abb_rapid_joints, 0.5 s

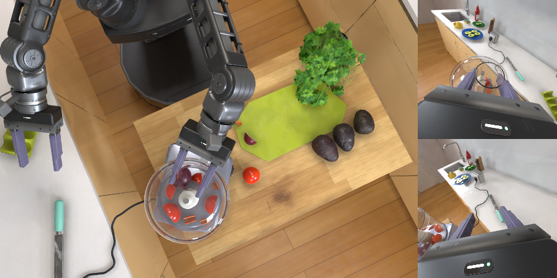R joints -94 39 -134 118 40 25 146, 498 -468 336, 70 -43 -57, -52 -86 0, 70. L joints 125 -56 116 51 69 59 128, 692 -171 370, 51 -64 -58, -78 -62 0, 56. Torso joints 581. Camera 706 -122 1179, -11 5 -99, 42 91 0
T_ROB_R: MoveAbsJ [-94.0,38.8,-134.3,117.9,40.5,24.9,146.2], vmax, fine, tool0;
T_ROB_R: g_MoveTo 70.2;
T_ROB_L: MoveAbsJ [124.9,-56.1,116.0,50.5,68.8,58.9,128.4], vmax, fine, tool0;
T_ROB_L: g_MoveTo 55.8;
Set_torso [581.0];

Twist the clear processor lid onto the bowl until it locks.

T_ROB_R: MoveAbsJ [-94.0,38.7,-134.3,117.9,40.5,24.9,146.2], vmax, fine, tool0;
T_ROB_L: MoveAbsJ [124.6,-56.0,116.1,51.1,69.0,58.3,127.8], vmax, fine, tool0;
T_ROB_L: g_MoveTo 46.8;
